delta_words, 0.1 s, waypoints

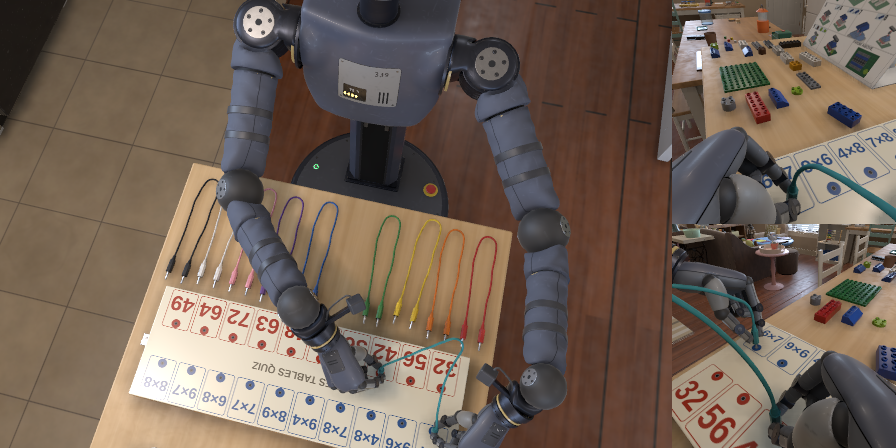R 61 1226 193, 58 81 8, 14 0 -99, 0, tips 14 36 124, 17 57 126, 7 45 63, -10 43 56, -22 42 51. L 168 1223 85, -56 81 18, 32 0 95, 0, tips 15 -36 124, 16 -57 126, 7 -45 63, -10 -43 57, -22 -42 51. Base. Camera 1291, -1 93 37, 100 1 0

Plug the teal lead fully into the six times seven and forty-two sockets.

R down 3 near 1 tipaway 0t502518493i501482493m500500500r500500500l500500500 L down 4 near 1 cw 1t502483494i503516494m500500500r500500500l501501501 B500500500
